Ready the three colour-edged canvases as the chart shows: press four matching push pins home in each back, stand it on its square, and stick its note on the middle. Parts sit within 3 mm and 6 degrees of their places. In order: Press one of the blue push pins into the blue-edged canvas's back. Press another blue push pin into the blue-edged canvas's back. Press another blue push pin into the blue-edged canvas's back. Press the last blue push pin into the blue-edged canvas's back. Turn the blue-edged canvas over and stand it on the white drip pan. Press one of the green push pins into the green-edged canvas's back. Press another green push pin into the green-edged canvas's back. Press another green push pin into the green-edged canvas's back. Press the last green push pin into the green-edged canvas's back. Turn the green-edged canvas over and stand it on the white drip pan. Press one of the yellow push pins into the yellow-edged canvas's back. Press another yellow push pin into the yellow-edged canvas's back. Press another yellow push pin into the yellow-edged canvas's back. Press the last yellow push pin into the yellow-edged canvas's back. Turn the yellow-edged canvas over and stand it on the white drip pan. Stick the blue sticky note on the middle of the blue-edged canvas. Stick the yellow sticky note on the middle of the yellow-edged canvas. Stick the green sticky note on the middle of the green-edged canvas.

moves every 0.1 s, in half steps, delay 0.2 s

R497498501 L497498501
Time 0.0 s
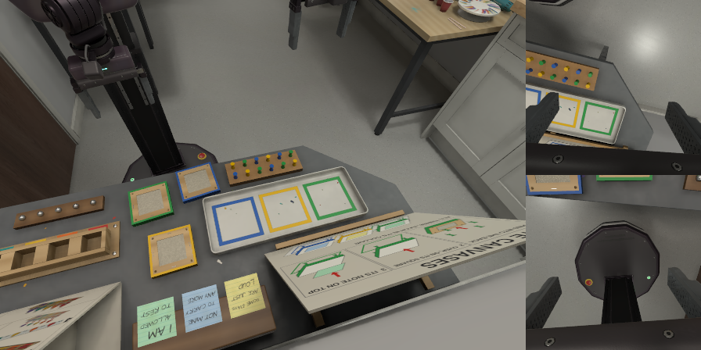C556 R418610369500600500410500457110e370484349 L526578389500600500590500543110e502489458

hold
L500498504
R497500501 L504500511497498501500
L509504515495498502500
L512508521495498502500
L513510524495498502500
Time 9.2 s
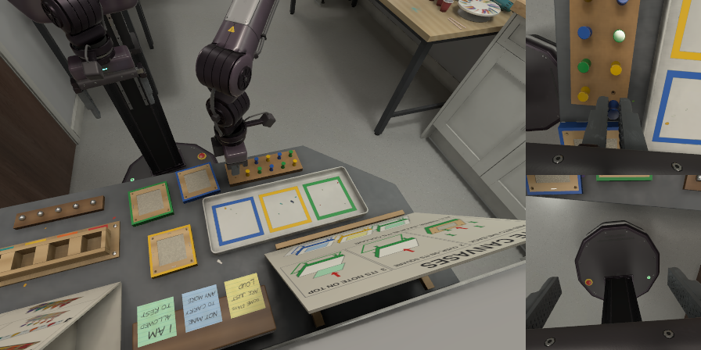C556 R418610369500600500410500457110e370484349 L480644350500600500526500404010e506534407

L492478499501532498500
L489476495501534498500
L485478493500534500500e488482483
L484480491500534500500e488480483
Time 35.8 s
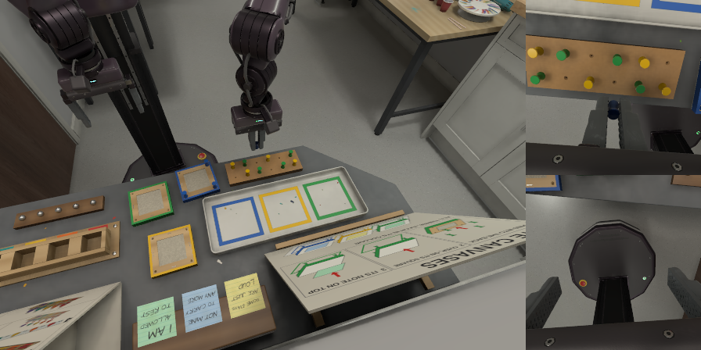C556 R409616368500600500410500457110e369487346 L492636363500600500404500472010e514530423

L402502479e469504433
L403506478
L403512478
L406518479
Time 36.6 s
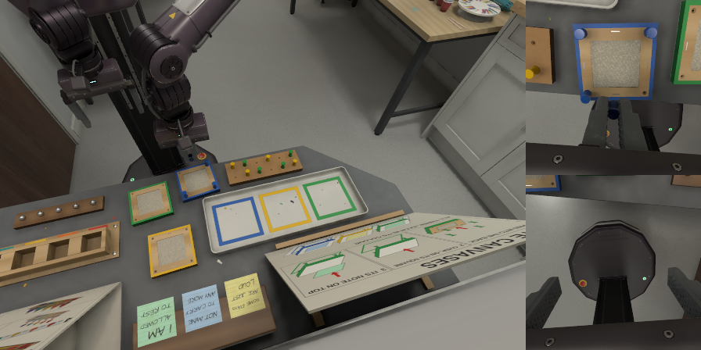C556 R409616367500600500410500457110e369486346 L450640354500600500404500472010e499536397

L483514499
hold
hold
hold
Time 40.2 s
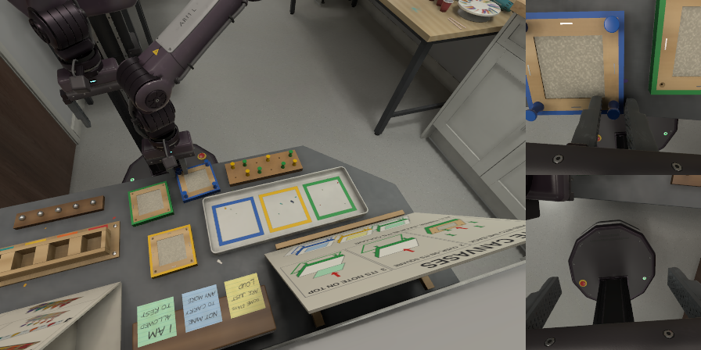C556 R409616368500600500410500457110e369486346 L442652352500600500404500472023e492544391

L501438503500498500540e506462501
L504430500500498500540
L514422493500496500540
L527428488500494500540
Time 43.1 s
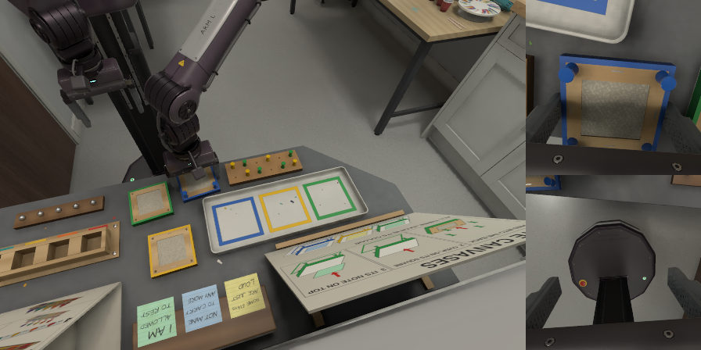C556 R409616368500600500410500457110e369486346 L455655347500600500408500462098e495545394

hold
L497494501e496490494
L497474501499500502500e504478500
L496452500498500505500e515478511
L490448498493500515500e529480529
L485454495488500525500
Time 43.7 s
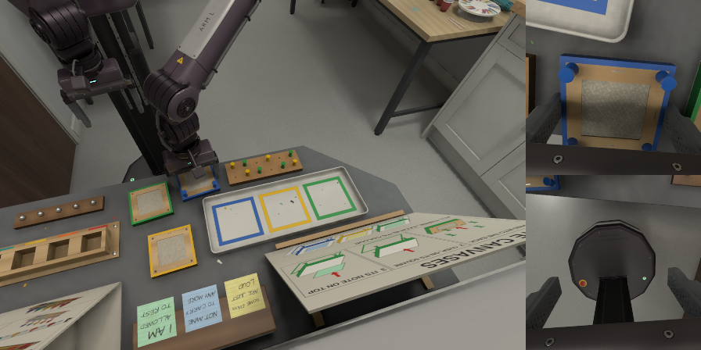C556 R409616368500600500410500457110e369487346 L455653347500600499408499462098e495543394

L481458494486498531500
L479458493483498532500
L477458492483498532500
L477458492485498533500
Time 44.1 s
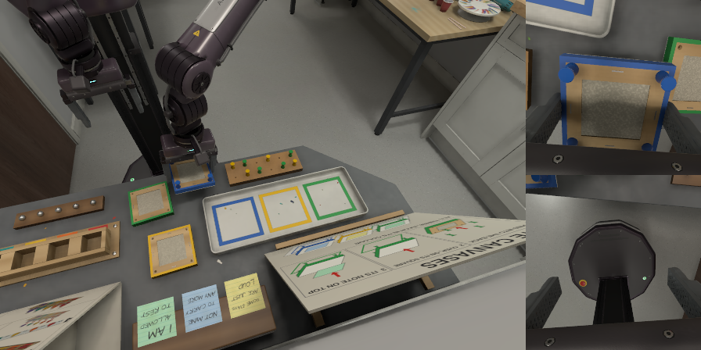C556 R409616368500600500410500457110e369487346 L452643346483598492409481462098e503539403

L477458492485500533500
L477456492483500532500
L478456490483498532500
L479456493485498533500
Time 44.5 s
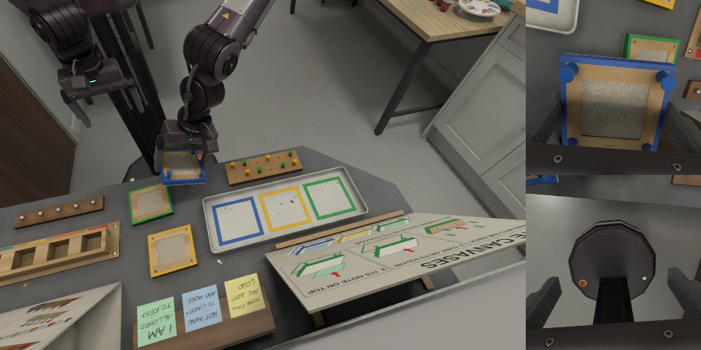C556 R409616368500600500410500457110e369486346 L447634344459589481418455465098e510540416

L477456492485500533490
L477456492485500533500
L479454493485498533500
L479454493485498533500
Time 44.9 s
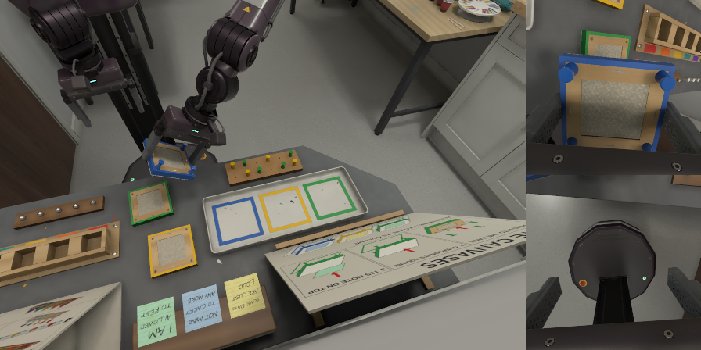C556 R409616368500600500410500457110e369487346 L443624342439574471432432471098e514543426

L479454493483500532500
L481454494483500532500
L481454494485500533500e499512511
L482452492485500533500e498516505
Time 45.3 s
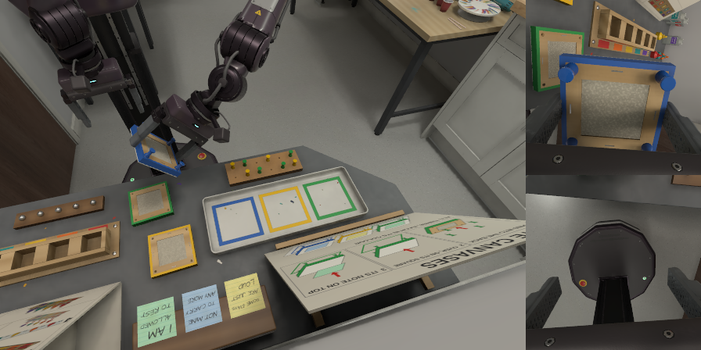C556 R409616368500600500410500457110e369487346 L439614340423552463452415479097e515546433

L482452492485498533500
L480454495485498533500
L482454496486500531500
L485456495487500529500
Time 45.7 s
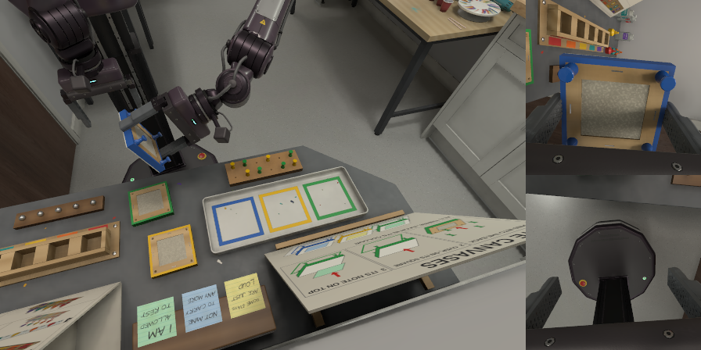C556 R409616368500600500410500457110e369486346 L435604338413527458475404489097e515550436

L486466496489500524500
L490478498493500515500
L494488499497500507500
hold
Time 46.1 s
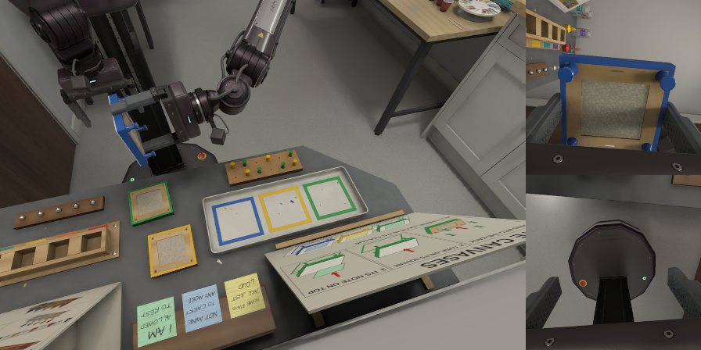C556 R409616368500600500410500457110e369487346 L432595337410504457497400499097e513556437

hold
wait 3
L495498502
hold
hold
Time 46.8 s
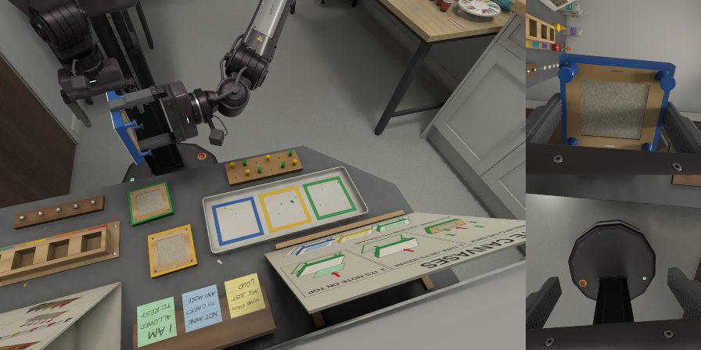C556 R409616368500600500410500457110e369487346 L432594337410500457500400500097e513557437

hold
B500502499
B501506497
B503513493
B505521489
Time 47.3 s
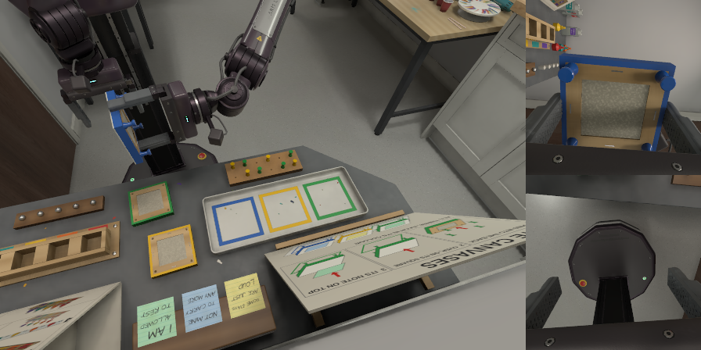C556 R409616368500600500410500457110e369487346 L431594337410500457500400500097e513557437

B506528485
B507534482
B508539479
B509544476
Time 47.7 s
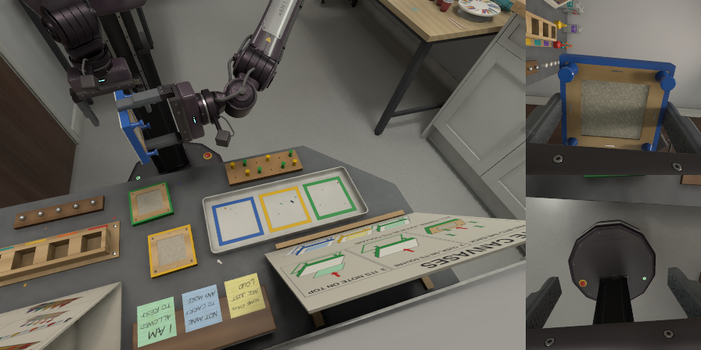C556 R415616369500600500408500460110e375487349 L436594337409500460500400500097e522557435

B511548473
B512552471
B513556470
B513558468
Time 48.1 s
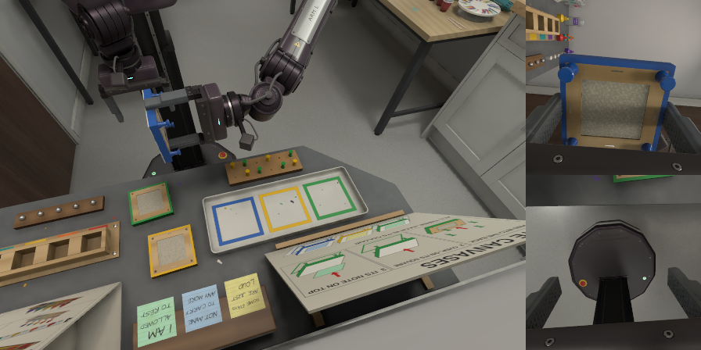C556 R430616371500600500406500467110e387487354 L448594338406500466500400500097e540557429

B513559468
B513559468
B513560467
B513558468
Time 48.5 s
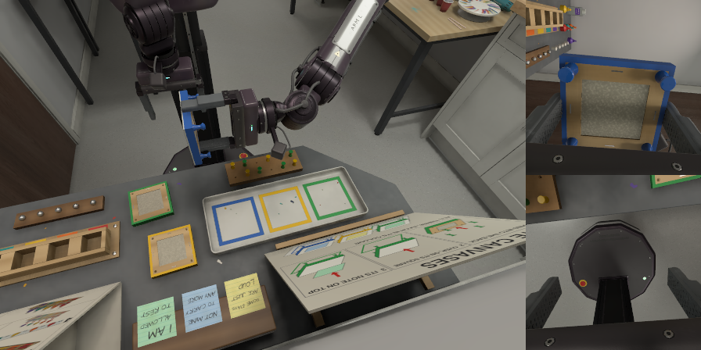C556 R449616372500600500403500476110e405487359 L464594337403500476500400500097e564557419

B513557469
B512554470
B511551472
B510546475
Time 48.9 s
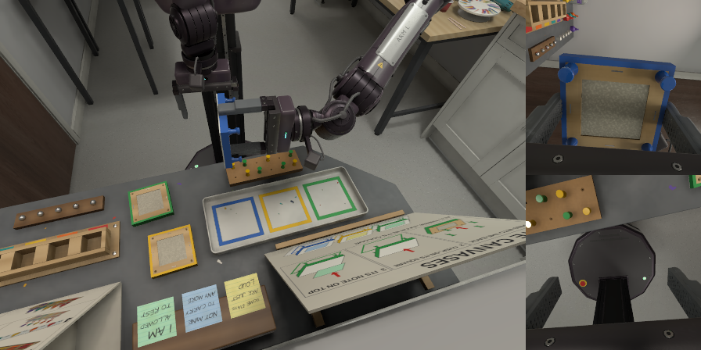C556 R468616372500600500401500486110e423487363 L480594336401500485500400500097e588557407

B509541477
B508536480
B507531483
B505524487
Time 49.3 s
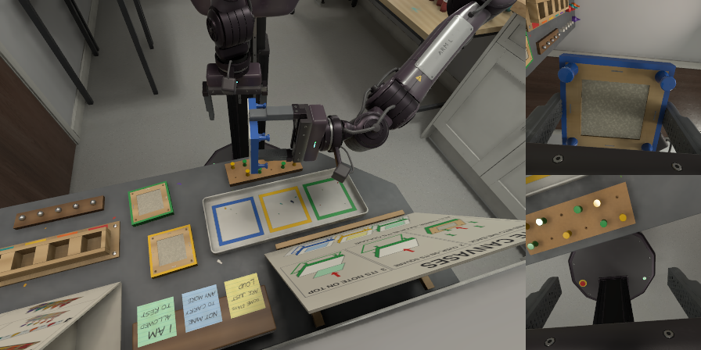C556 R484616370500600500400500494110e438486365 L493594333400500493500400500097e605557395

B504518491
B502510495
hold
hold
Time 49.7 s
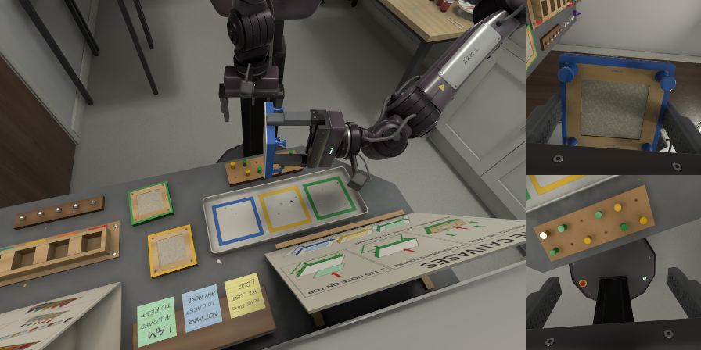C556 R492616368500600500400500498110e446486365 L499594331400500498500400500097e615557388

hold
hold
hold
hold
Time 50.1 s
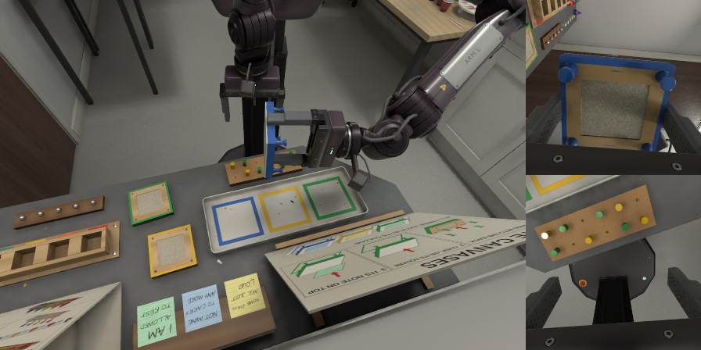C556 R492616368500600500400500498110e446486365 L499594331400500498500400500097e615557388

hold
hold
hold
R494496495501506494500 L494498499
